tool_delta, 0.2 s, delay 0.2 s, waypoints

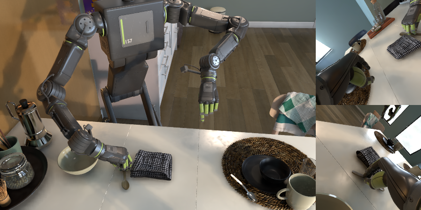R -171 792 700, 12 99 1, 97 -12 19, 0, tips 14 40 124, 23 51 124, 7 57 126, -10 41 60, -21 40 54. L 155 650 830, -3 98 -18, 16 18 97, 13, tips 15 -27 125, 15 -67 126, 6 -43 75, -10 -41 66, -21 -39 60. Camera 814, -2 58 82, 100 4 0

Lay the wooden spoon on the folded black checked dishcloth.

R502500502509500500521t500488500i501514501m500511500r500500503l500499502 L501500500500501499499t500499499i500500500m500500500r500500500l500500499
